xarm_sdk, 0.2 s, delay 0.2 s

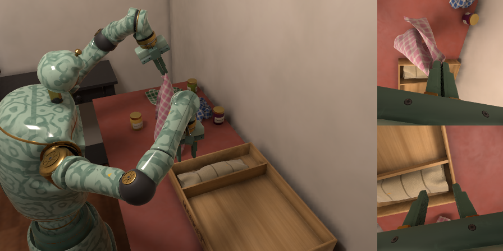R 503 -287 195, 1 -1 -100, -100 0 -1, 42. L 519 -6 379, 37 -1 -93, 93 -1 37, 2. Base. Camera 239 -1020 906, 28 75 -60, 93 -35 -1
right.set_servo_cartesian([503.4, -286.9, 194.6, -179.7, -0.8, -90.0])
right.set_gripper_position(326)
left.set_servo_cartesian([519.3, -6.1, 378.6, 158.0, 0.1, 89.5])
left.set_gripper_position(16)
base.move(0.0, 0.0, 0.0)

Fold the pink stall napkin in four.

right.set_servo_cartesian([508.4, -279.4, 192.4, -181.5, 2.3, -88.0])
left.set_servo_cartesian([516.8, -4.7, 378.4, 157.8, -3.9, 76.8])
left.set_gripper_position(23)
base.move(0.2, 0.0, 0.0)
